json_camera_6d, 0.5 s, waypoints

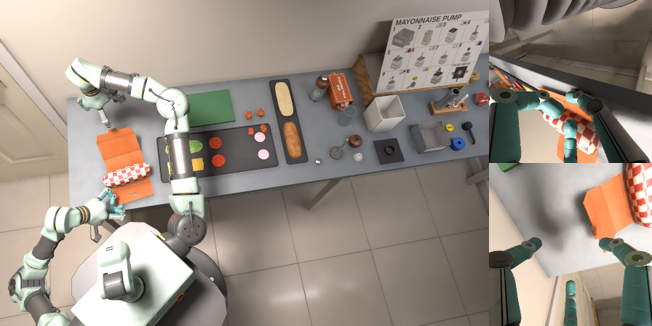R -500 -186 1325, -10 33 94, -61 72 -32, 98, tips 0 -58 147, 49 29 147, -49 28 147. L -450 158 1355, 49 -7 87, -67 60 43, 9, tips 0 0 147, 16 -10 108, -17 -10 108. Base. Camera 1374, 9 -35 -93
{"right": {"position": [-0.500, -0.186, 1.325], "rotation": [0.785, 0.607, -0.127, -0.612, 0.724, -0.319], "gripper": 0.098, "thumb": [0.000, -0.058, 0.147], "index": [0.049, 0.029, 0.147], "middle": [-0.049, 0.028, 0.147]}, "left": {"position": [-0.450, 0.158, 1.355], "rotation": [0.554, 0.795, -0.247, -0.673, 0.602, 0.429], "gripper": 0.009, "thumb": [0.000, 0.000, 0.147], "index": [0.016, -0.010, 0.108], "middle": [-0.017, -0.010, 0.108]}, "base": [0.000, 0.000, 0.000]}

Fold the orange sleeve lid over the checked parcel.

{"right": {"position": [-0.518, -0.192, 1.405], "rotation": [0.784, 0.583, -0.212, -0.617, 0.697, -0.365], "gripper": 0.107, "thumb": [0.000, -0.062, 0.147], "index": [0.054, 0.031, 0.147], "middle": [-0.054, 0.031, 0.147]}, "left": {"position": [-0.452, 0.154, 1.357], "rotation": [0.547, 0.799, -0.250, -0.677, 0.598, 0.430], "gripper": 0.010, "thumb": [0.000, 0.000, 0.147], "index": [0.016, -0.010, 0.108], "middle": [-0.016, -0.009, 0.109]}, "base": [0.000, 0.000, 0.000]}
